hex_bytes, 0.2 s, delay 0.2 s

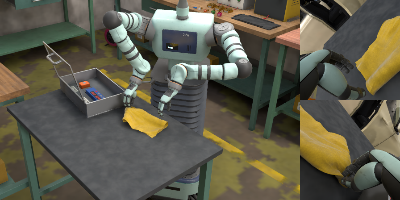R -94 1007 1683, -6 99 -9, -60 -11 -79, 0, tips 13 33 104, 19 44 105, 3 43 104. L 80 958 1550, -1 100 -1, 60 2 80, 46, tips 13 -10 105, 18 -69 105, 3 -69 106. Base. Camera 1865, 0 50 87, 100 -1 0

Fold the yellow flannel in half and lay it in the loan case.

7FA800800800800800FFF8008008008008008008008008008068007FF8008008006D7800800800800800800800800800800800800
